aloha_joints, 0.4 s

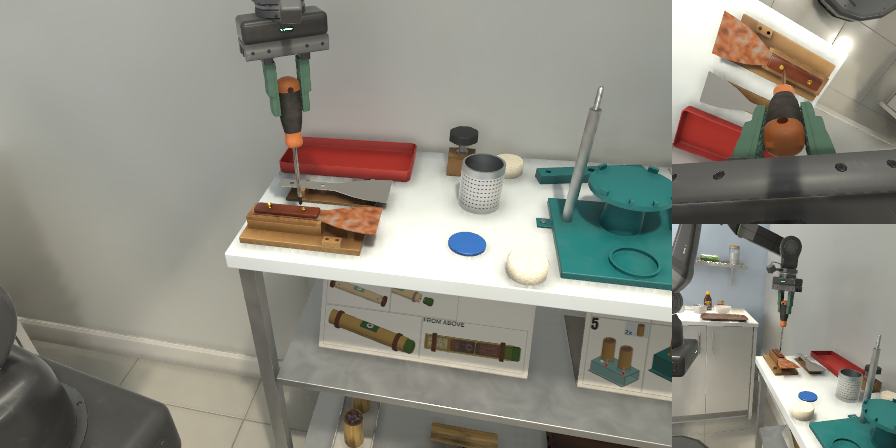R joints 5 28 81 0 71 132, 532 -110 224, 0 0 -100, -67 74 0, 31. Torso joints 489. Base. Camera -61 -446 492, 74 34 -58, 39 -92 -5
[0.096, 0.484, 1.419, 0.003, 1.240, 2.312, 0.28, 0.489, 0.000, 0.000, 0.000]

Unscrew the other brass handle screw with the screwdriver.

[0.102, 0.487, 1.417, -0.003, 1.234, 2.893, 0.00, 0.489, 0.000, 0.000, 0.000]
